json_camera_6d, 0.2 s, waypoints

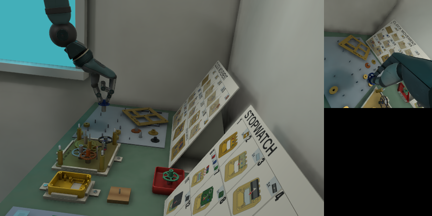R -192 -31 920, -6 93 35, 96 -4 26, 0, tips 15 37 125, 16 57 126, 6 45 63. Base. Camera 1230, 10 -94 -33
{"arm": {"position": [-0.192, -0.031, 0.920], "rotation": [-0.256, -0.353, 0.900, 0.965, -0.039, 0.260], "gripper": 0.000, "thumb": [0.015, 0.037, 0.125], "index": [0.016, 0.057, 0.126], "middle": [0.006, 0.045, 0.063]}, "base": [0.000, 0.000, 0.000]}

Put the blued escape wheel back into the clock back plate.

{"arm": {"position": [-0.186, -0.013, 0.866], "rotation": [-0.152, -0.347, 0.925, 0.987, 0.002, 0.162], "gripper": 0.000, "thumb": [0.017, 0.047, 0.122], "index": [0.018, 0.048, 0.123], "middle": [0.006, 0.045, 0.062]}, "base": [0.000, 0.000, 0.000]}
